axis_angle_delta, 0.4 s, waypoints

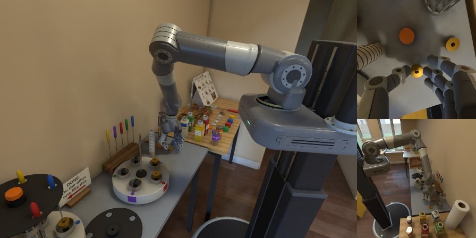R 440 -290 48, 0 0 -100, -78 -62 0, 25, tips 0 -25 176, 30 32 178, 0 24 179, -30 31 178. Base. Camera 369 643 677, 3 -90 -44, -100 -6 5

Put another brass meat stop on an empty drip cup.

position: -5.1 11.9 8.3; rotation: 0.12 0.29 -0.95 1.1; gripper: 1.1; thumb: 0.0 0.7 -0.2; index: 0.0 0.0 0.0; middle: 0.0 -1.1 -0.3; ring: 0.0 0.0 0.0
base: 0.0 0.0 0.0
